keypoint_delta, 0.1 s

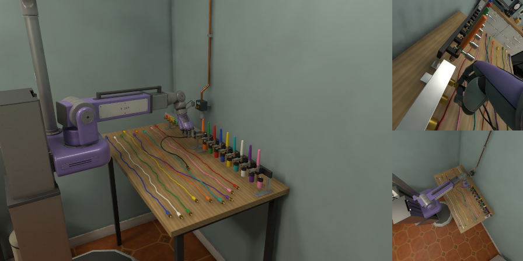R -41 669 1607, -2 97 23, 43 21 -88, 0, tips 13 41 104, 19 60 103, 7 33 70, -8 29 64, -17 31 57. Base. Camera 742, 0 36 93, 100 0 0

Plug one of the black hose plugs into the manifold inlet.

R505504505504498505505498505t509523479i505478483m500500500r500500499l501500501 B500500500
